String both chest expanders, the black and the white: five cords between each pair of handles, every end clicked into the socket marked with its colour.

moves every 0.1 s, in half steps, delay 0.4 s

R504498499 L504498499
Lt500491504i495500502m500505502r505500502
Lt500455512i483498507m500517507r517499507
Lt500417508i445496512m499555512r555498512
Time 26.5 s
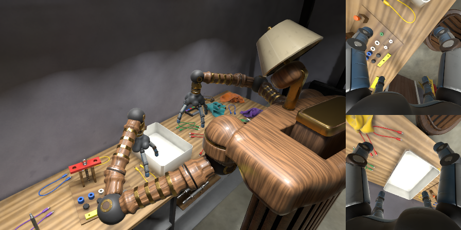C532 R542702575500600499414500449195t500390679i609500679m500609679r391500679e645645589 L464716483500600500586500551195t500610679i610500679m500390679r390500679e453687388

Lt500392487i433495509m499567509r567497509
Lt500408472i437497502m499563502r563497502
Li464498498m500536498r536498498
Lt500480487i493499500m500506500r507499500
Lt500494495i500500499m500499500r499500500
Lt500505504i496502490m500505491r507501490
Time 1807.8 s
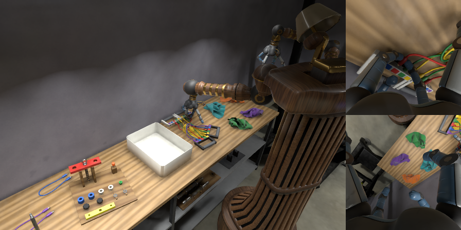C532 R695654693500600500431500572163t500352655i580500679m500535632r420500679e796605678 L551781695492599492572500430165t500650653i517504678m500466632r488505676e540665607

hold
hold
L494498503
L493498505
hold
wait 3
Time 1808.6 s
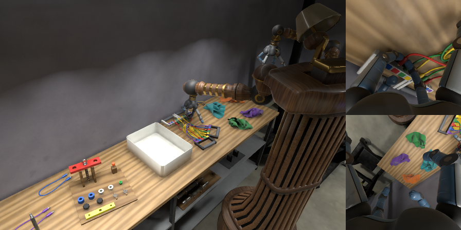C532 R695654693499600500431500572163t500352655i580500679m500535632r420500679e796605678 L551781695493599492572500430165t500650653i517504678m500466632r488506676e541665608

hold
hold
hold
L492498503
L491498505
L491498505
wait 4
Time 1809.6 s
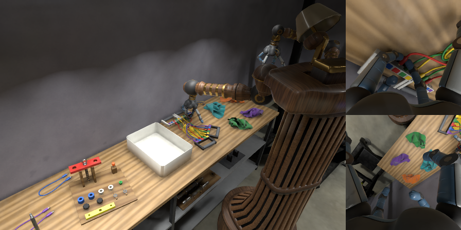C532 R695654693499600500431500572163t500352655i580500679m500535632r420500679e796605678 L550781696493599492572500430165t500650653i517503679m500466632r488508676e541665608

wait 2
L496498501499502504500
L498498500495504507500
L500496500493504509500
L500496500491504509500
L500496500491504509500
L500496500493504509500
hold
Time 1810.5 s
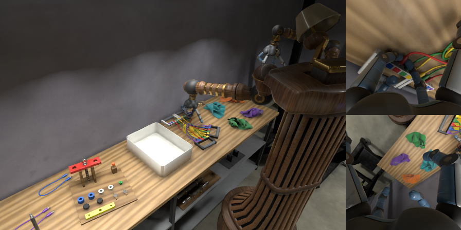C532 R695654693500600500431500572163t500352655i580500679m500535632r420500679e796605678 L550781696490599490571500429165t500650653i517502679m500466632r489508676e542665610

hold
hold
hold
hold
hold
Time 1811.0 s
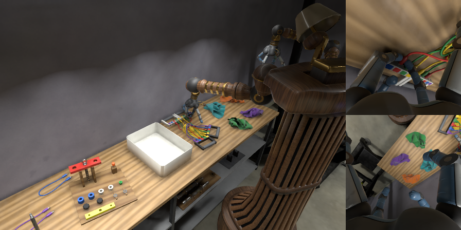C532 R695654693500600500431500572163t500352655i580500679m500535632r420500679e796605678 L550781695483597484568500427165t500650653i517501679m500466632r489506676e545664615

hold
L498498500500504502500
L496498501500506502500
L496498503500500500500
L496498503500494500500
L496498503500500500500
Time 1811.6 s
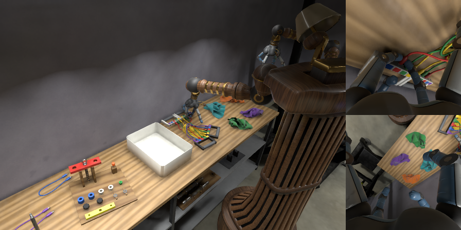C532 R695654693500600500431500572163t500352655i580500679m500535632r420500679e796605678 L550781695483597484568500427165t500650653i517501679m500466632r489506676e545664615

L494498503500506502500
L494498503500502502500
hold
L496498503502496500500
hold
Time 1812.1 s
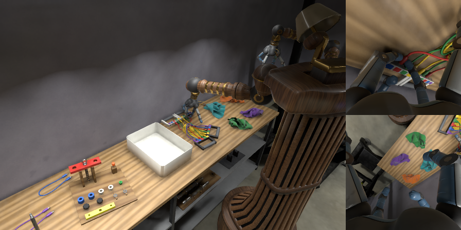C532 R695654693500600500431500572163t500352655i580500679m500535632r420500679e796605678 L549781696483597484567499425165t500650653i517502679m500466632r489506676e546664615

hold
L496498503500500502500
hold
hold
hold
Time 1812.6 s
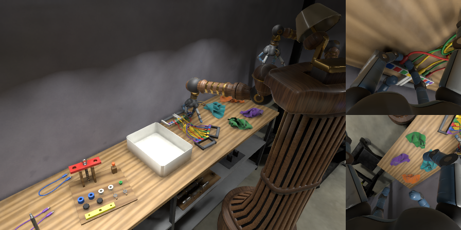C532 R695654693500600500431500572163t500352655i580500679m500535632r420500679e796605678 L549781696483597484567499426165t500650653i517503679m500466632r489507676e546664615

L501496496e503496504
L505496493e503494506
L503496493
hold
hold
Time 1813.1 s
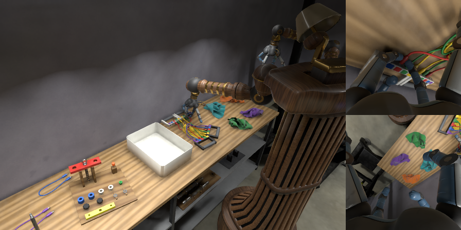C532 R695654693499600500431500572163t500352655i580500679m500535632r420500679e796605678 L549781696483597484567499426165t500650653i517503679m500466632r489507676e546664616

hold
Li500501500r492500501
hold
Lr492500500
Li500501500r492500500
Li501500500r492500500
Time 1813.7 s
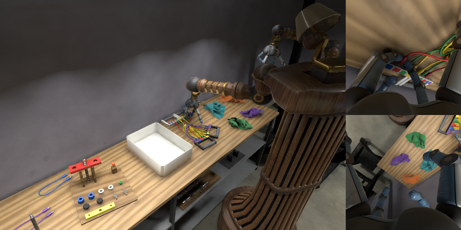C532 R695654693500600500431500572163t500352655i580500679m500535632r420500679e796605678 L550781695482597484567500426165t500650653i517500679m500466632r489503676e546663615

Li500499500r492500500
Li500499500
Lr498500502
Lr505500501
Lr508500500
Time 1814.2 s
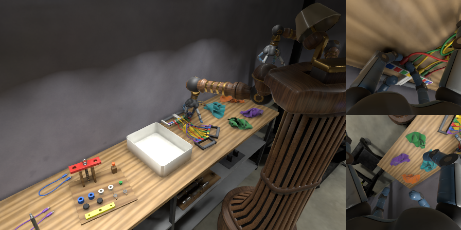C532 R695654693500600500431500572163t500352655i580500679m500535632r420500679e796605678 L550781695482597484567500426165t500650653i517501679m500466632r480503675e546663615

L502500498r508500500
Lr505499501
Lr501498502
Lr499496503
L507498495r497496502
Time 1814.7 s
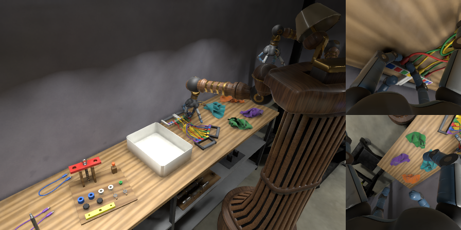C532 R695654693500600500431500572163t500352655i580500679m500535632r420500679e796605678 L550781695482597484567500426165t500650653i517500679m500466632r480503676e546663615

L512498488r496496501
L514500484502500498500r495499499
L515500482503500495500r494503500
L512500484511498490500r495507499
L508500489516496484500r500505499
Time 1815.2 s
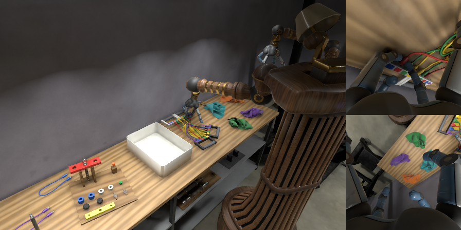C532 R695654693500600500431500572163t500352655i580500679m500535632r420500679e796605678 L550781695482597484567500426165t500650653i517500679m500466632r483500679e545663615

L503498492516496484500r504501500
L503500493514496486500r505497501
Lr504497501
hold
L502496500
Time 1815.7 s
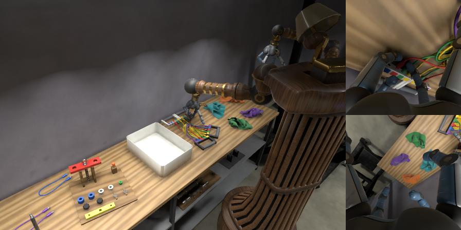C532 R695654693499600500431500572163t500352655i580500679m500535632r420500679e796605678 L554781692490599491568500427165t500650653i517500679m500466632r477504677e540664607

Lr501499500
hold
Lr501499500
hold
hold
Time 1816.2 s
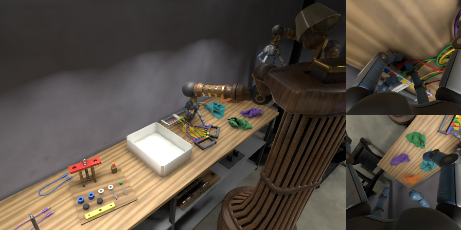C532 R694654693500600500431500572163t500352655i580500679m500535632r420500679e796605678 L554781691496600497570500428165t500650653i517500679m500466632r482501678e537665601

L499498496
L499498492
L499498490
L499498492502502500500e500498502
L499498494
L499498496500500500500
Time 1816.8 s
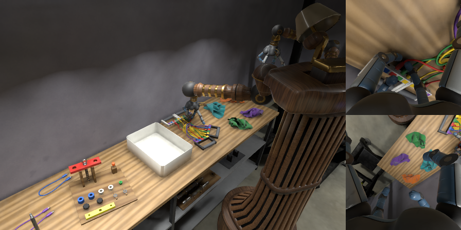C532 R694654693500600500431500572163t500352655i580500679m500535632r420500679e796605678 L554781691496600497570500428165t500650653i517500679m500466632r482500679e537665601

L502498498
hold
Li491500498r508500499
hold
Li491500498r509500498
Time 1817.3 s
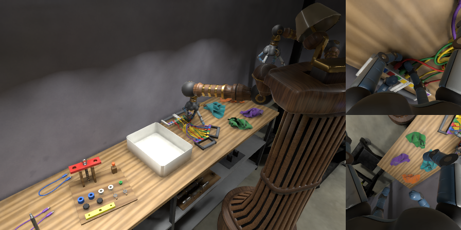C532 R694654693500600500431500572163t500352655i580500679m500535632r420500679e796605678 L553781690496600497569501428165t500650653i517500679m500466632r483500678e536664600

Li493500498r507500497
hold
Li494500497r506500497
hold
hold
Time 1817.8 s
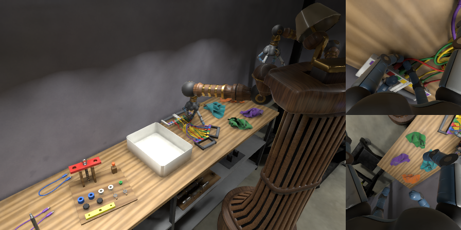C532 R694654693500600500431500572163t500352655i580500679m500535632r420500679e796605678 L553781690496600497569501428165t500650653i511500679m500466632r489500679e536664600

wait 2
L500500502
L497502507
L495502507
L495500507498500502500i493499496
Li489497494r511497494
Li485494491r515494492
Li484492489r515491491
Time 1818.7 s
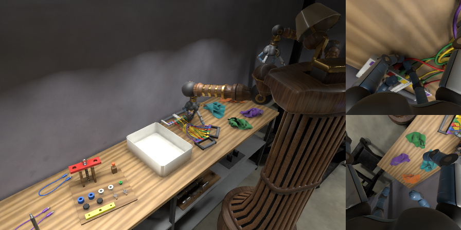C532 R694654693500600500431500572163t500352655i580500679m500535632r420500679e796605678 L553782690496600497569500428165t500650653i510501679m500466632r488501679e537665600

Li484490489r516489490
Li484489489r517488489
Li484493489r517493490
Li484498489r517498490
hold
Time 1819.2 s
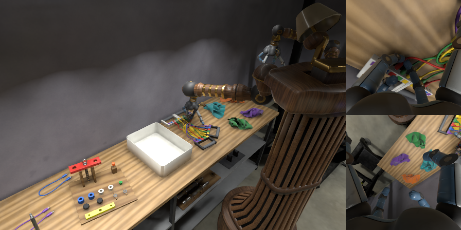C532 R695654693500600500431500572163t500352655i580500679m500535632r420500679e796605678 L553782691496600496569500428165t500650653i510502678m500466632r489502679e537665602

Lr516498490
Li483496489r516496490
hold
Li483495490
Lr515496490
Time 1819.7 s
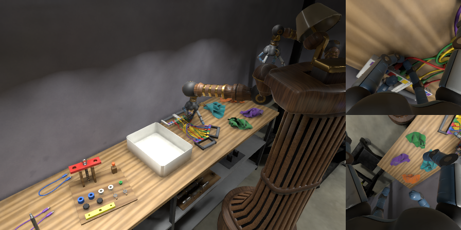C532 R695654693500600500431500572163t500352655i580500679m500535632r420500679e796605678 L553782691496600496569500428165t500650653i510501678m500466632r489501678e537665602

Li484495490
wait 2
L488496504r516497491
L482496505
L483496509r515496491
L486496512r514494492
L484498513i485492491
L481498511r513492492
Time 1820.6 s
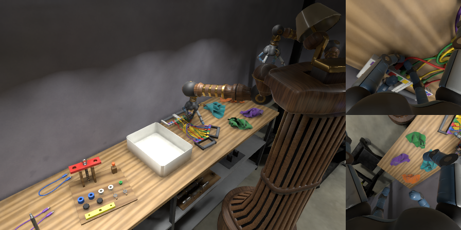C532 R695654693500600500431500572163t500352655i580500679m500535632r420500679e796605678 L553782691496600496569500428165t500650653i510503678m500466632r489503678e537665602

L483498511i484494490r517493490
hold
hold
hold
hold
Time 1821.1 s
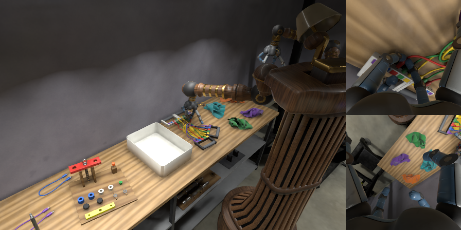C532 R695654693499600500431500572163t500352655i580500679m500535632r420500679e796605678 L551782693496600495569499428165t500650653i510508677m500466632r488509678e538666603

L487496506
L485496508
L485498510
L486498512
L483498511
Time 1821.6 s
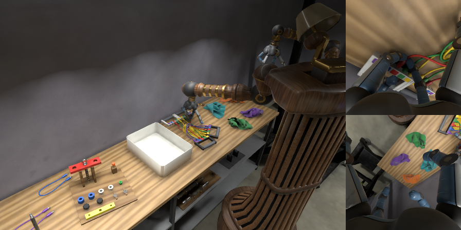C532 R695654693499600500431500572163t500352655i580500679m500535632r420500679e796605678 L550782693496600495569499428165t500650653i510511677m500466632r488511678e538666603

L481498509
L483498509
hold
L487498508
hold
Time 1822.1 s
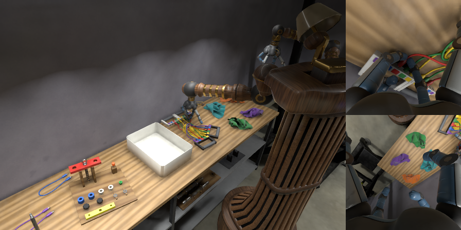C532 R695654693499600500431500572163t500352655i580500679m500535632r420500679e796605678 L550782694496600495569499428165t500650653i510513677m500466632r488515678e539667604

hold
L485498508
L483498509
L484498513
L484498515
L483498511
L481498509
hold
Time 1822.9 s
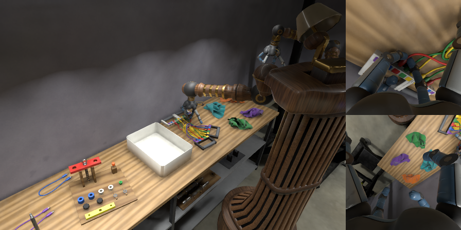C532 R695654693499600500431500572163t500352655i580500679m500535632r420500679e796605678 L549782694496600495569499428165t500650653i510514677m500466632r488515677e539667604

hold
L487500506
hold
hold
L496498499e500496502
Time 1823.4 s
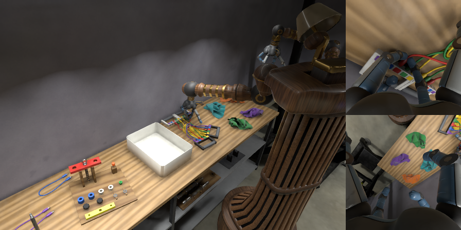C532 R695654693499600500431500572163t500352655i580500679m500535632r420500679e796605678 L549782695496600495569499428165t500650653i511514677m500466632r488516677e540667605

L505498491502498502500e495490495
L510498484i483490490
L513496482502498502500
L510496488
hold
hold
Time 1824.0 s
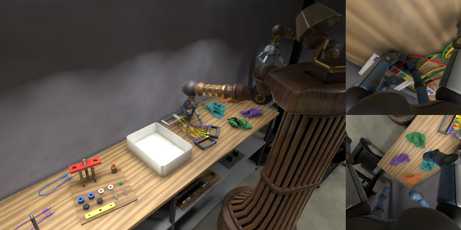C532 R695655693499600500431500572163t500352655i580500679m500535632r420500679e796605678 L550782694496600496570500428165t500650653i511507678m500466632r488509678e539666604

hold
L502498498
hold
Li508500501r495500500
Lr492500501
Li508500501
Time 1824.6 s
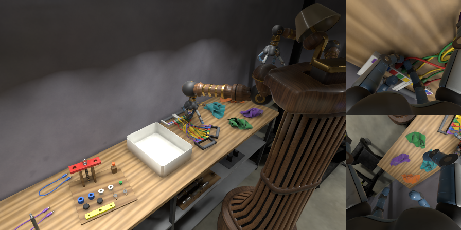C532 R694654693500600500431500572163t500352655i580500679m500535632r420500679e796605678 L551781692495600496570501429165t500650653i510500678m500466632r489502678e537665602

Li508500500r492500501
Li502500499r495500502
Li500500499r499499502
Li498500500r506498500
Lr508498499
Lr508497499
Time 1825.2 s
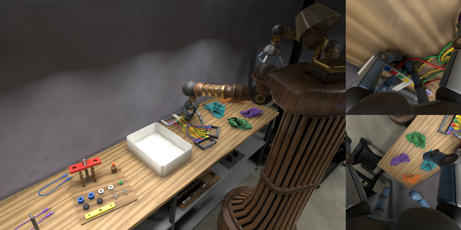C532 R695654693500600500431500572163t500352655i580500679m500535632r420500679e796605678 L552781692495600496570501429165t500650653i519500678m500466632r483503678e537665602

Lr508498498
Lr505499498
Lr501500498
Lr493502501
Lr492503501
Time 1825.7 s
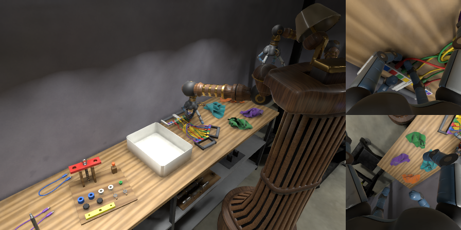C532 R694654693500600500431500572163t500352655i580500679m500535632r420500679e796605678 L551781692495600496570501429165t500650653i518500678m500466632r488501679e537665602

L503498495r492503501
L505498493r491501501
L507498491r497499501
L507496491r501498501
L507496493i499500501r503497501
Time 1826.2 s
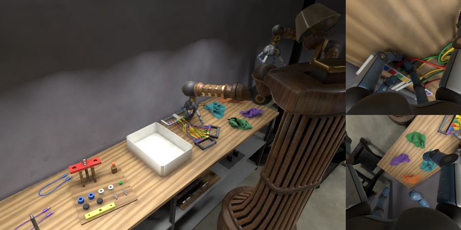C532 R694654693500600500431500572163t500352655i580500679m500535632r420500679e796605678 L552781692495600496570501429165t500650653i518500678m500466632r487503678e537665602

hold
hold
hold
hold
hold
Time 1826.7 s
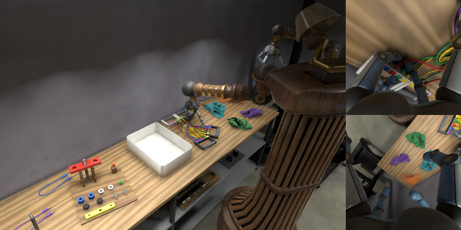C532 R694654693500600500431500572163t500352655i580500679m500535632r420500679e796605678 L553781691495600496570501429165t500650653i518500678m500466632r483502679e537664601

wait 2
L502488500
L502474498
L499454496
L497438494r501500500e491462495
L493424491e489454494
L490418487e488456488
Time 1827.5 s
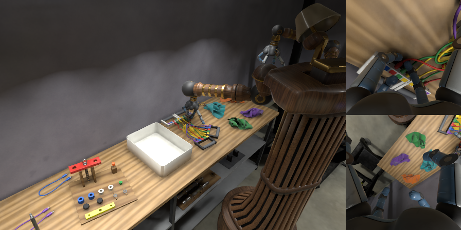C532 R694654693500600500431500572163t500352655i580500679m500535632r420500679e796605678 L553780691495600496570501429165t500650653i517500679m500466632r484500679e537664601

L483416478500498498500e484458476
L471418466500496498500e480456462
Re494508503 L462426449500494498500e476458447
L452434438502492498500e475460437
L448436435501492496500e478462431
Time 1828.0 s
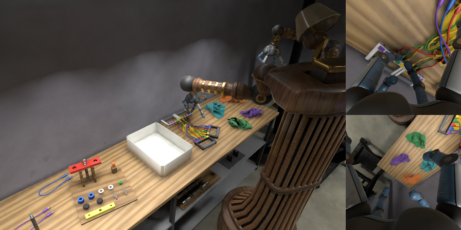C532 R694654693500600500431500572163t500352655i580500679m500535632r420500679e796605678 L551761689495600497570501429165t500650653i517500679m500466632r485500679e533653597

L446432435499492496500
L448436433500492498500
L450436435502492498500
L448436433502492498500e492468432
L450438435500492498500e497464436
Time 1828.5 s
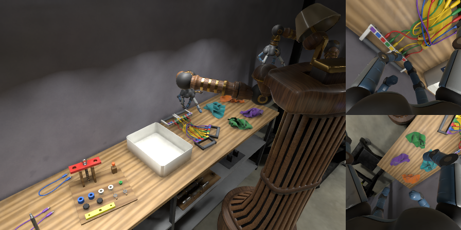C532 R694654693500600500431500572163t500352655i580500679m500535632r420500679e796605678 L538741674497600498575501433165t500650653i517500679m500466632r485500679e525640578

L453442440500494498500e500468443
L462450449499494496500e501476453
L472462464500496498500
L485478478500498500500
L495490491
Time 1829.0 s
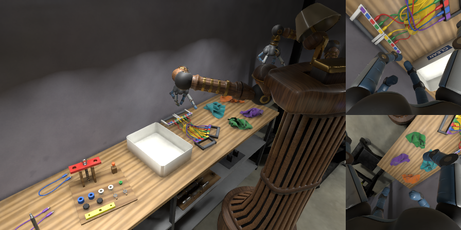C532 R694654693500600500431500572163t500352655i580500679m500535632r420500679e796605678 L524724656499600500579501439165t500650653i517500679m500466632r485500679e522629556

hold
hold
L504498497
hold
hold
